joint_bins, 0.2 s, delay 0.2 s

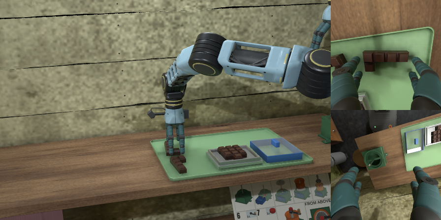R joints 130 -8 -112 49 137 -98 -38, 485 50 343, 0 0 -100, 0 100 0, 112, tips 19 -66 131, 19 66 131, -19 66 131, -19 -66 131. L joints -58 112 23 66 -62 63 -10, 443 588 27, 0 0 -100, 100 9 0, 109, tips 19 63 131, 19 -62 131, -19 -62 131, -19 62 131. Torso joints 699. Base. Camera -886 570 535, 96 3 -28, 2 -100 -4

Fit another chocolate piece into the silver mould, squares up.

128 128 128 128 128 128 128 255 128 128 128 128 128 128 128 128 128 128 128 128 128 128 128 128 128 128 128 245 128 126 128 128 129 128 128 128 128 128 128 128 128 128 128 128
